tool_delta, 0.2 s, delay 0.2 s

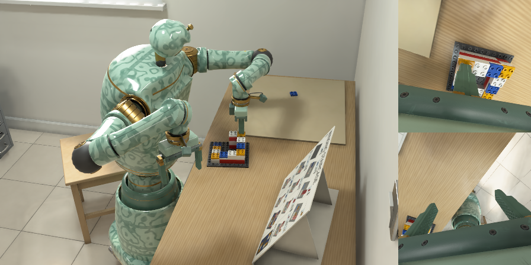R -98 910 1152, 1 100 0, -85 1 -53, 110. L 115 1058 1588, 1 100 -1, -9 -1 -100, 0. Base. Camera 1144, -3 56 83, 100 5 0

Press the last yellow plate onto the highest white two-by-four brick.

R501499500 L501499496500499500500 B500500500
